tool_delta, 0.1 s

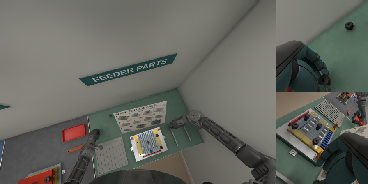R 301 854 31, 0 100 0, -93 0 -38, 28, tips 15 25 124, 24 68 125, 7 69 125, -10 40 66. L -357 947 -41, 0 100 1, 29 1 -96, 16, tips 15 -32 124, 24 -63 126, 7 -63 125, -10 -41 60. Base. Head 0 69. Camera 992, 0 93 36, 100 0 0

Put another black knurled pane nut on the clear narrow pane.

R500500500500500500499t500500500i500501500m500500500r500500500 L500500459500500500485t501487497i499507498m500505498r500499497 B500500500 E500499
